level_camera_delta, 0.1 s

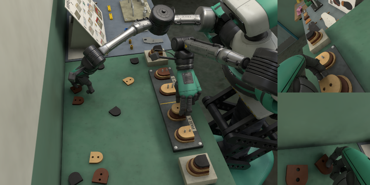R -242 754 761, 7 100 -5, -82 9 57, 33, tips 16 14 110, 16 80 110, 6 43 74, -10 40 66, -21 39 60. L 141 699 621, -3 100 -3, -19 2 98, 44, tips 15 -17 125, 24 -75 126, 6 -75 125, -10 -42 60, -21 -40 54. Camera 1624, -1 71 70, 100 1 0

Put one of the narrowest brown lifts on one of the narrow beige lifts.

R513503502500500500501t500500500i500500500m500500500r500500500l500500500 L500513500500500500486t500495500i500502500m500503499r500500500l500500500
